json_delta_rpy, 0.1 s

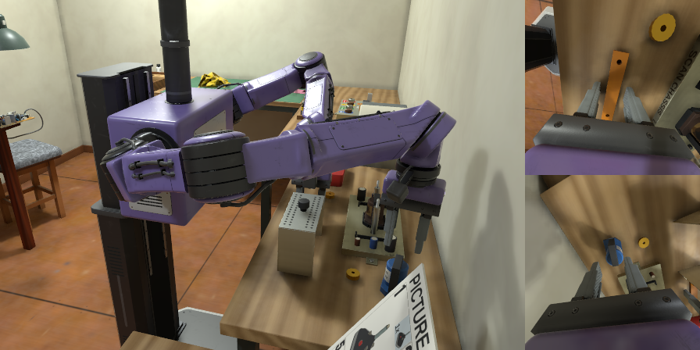R 581 -203 932, 0 0 -100, -98 20 0, 42. L 375 50 833, 0 0 -100, 100 1 0, 43. Base. Camera 492 -858 1329, -24 88 -41, 96 27 1

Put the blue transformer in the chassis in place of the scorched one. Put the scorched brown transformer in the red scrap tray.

{"left": {"position": {"x": 1.7, "y": -0.3, "z": 11.6}}}
